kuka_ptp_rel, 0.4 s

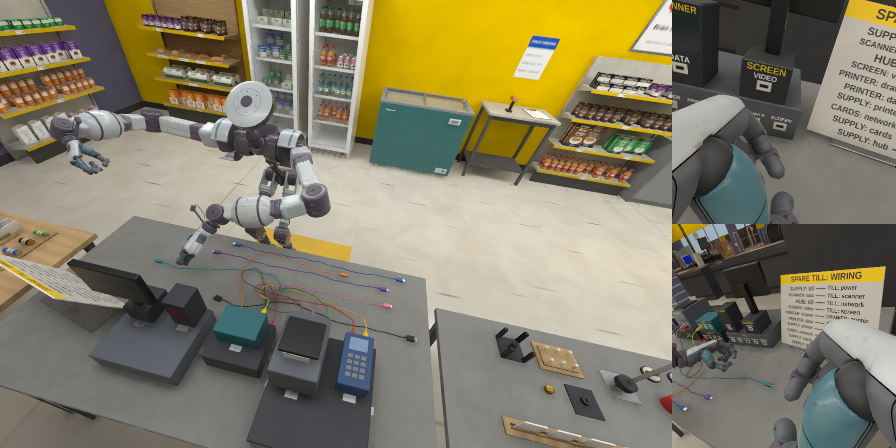R joints 114 97 -66 91 145 -77 -3, 564 -558 307, -21 73 -65, 96 27 0, 10, tips 24 36 133, 26 80 135, 9 54 92. L joints 129 33 -105 114 30 -57 140, 791 -87 86, 25 -64 -73, -94 -34 -2, 7, tips 24 -39 133, 26 -78 135, 9 -54 93. Torso joints 293. Base. Camera 1386 665 1013, -74 -10 -67, -21 97 9

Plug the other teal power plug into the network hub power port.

R: PTP_REL {A1 0.12, A2 -0.03, A3 0.20, A4 -0.05, A5 -0.05, A6 -0.15, A7 0.18}
R: GRIP(10.3)
L: PTP_REL {A1 -1.22, A2 -4.27, A3 -0.98, A4 -5.37, A5 1.27, A6 13.00, A7 -6.24}
L: GRIP(7.0)
SET_torso({t1 -2.0})
